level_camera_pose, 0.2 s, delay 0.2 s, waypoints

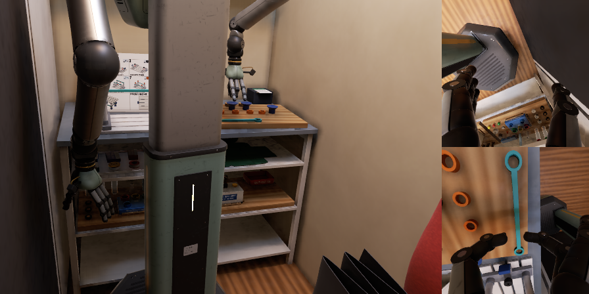R 78 369 1615, 2 100 -9, 25 -9 -97, 25, tips 0 -22 129, 23 102 129, 0 21 130, -23 101 131. L -390 629 1029, -2 100 -1, -98 -2 22, 126, tips 0 76 145, 23 -74 147, 0 -74 147, -23 -74 147. Base. Camera 1301, 2 35 94, 100 -6 0
R519592654502600491525491403025t500500500i500500500m500500500r500500500 L403657507498600499402498522126t500500500i500500500m500500500r500500500 B500500500

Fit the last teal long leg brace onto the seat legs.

R531605653503599490524490403025t500500501r500502498 L402657507498600499402499522126
